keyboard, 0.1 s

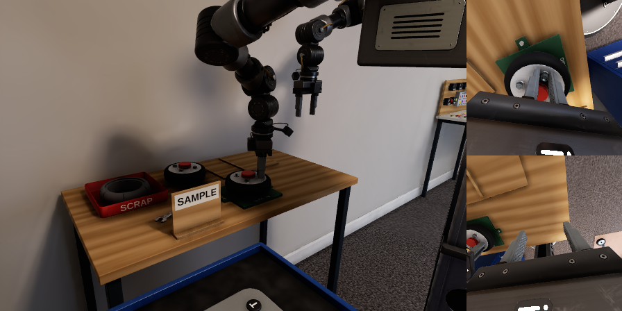R 280 188 1141, 0 100 0, 80 0 60, 70. L 92 340 887, 0 100 0, 3 0 -100, 19. Base. Camera 1255, 0 30 95, 100 -1 0

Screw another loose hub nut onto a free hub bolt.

L> q1 x9
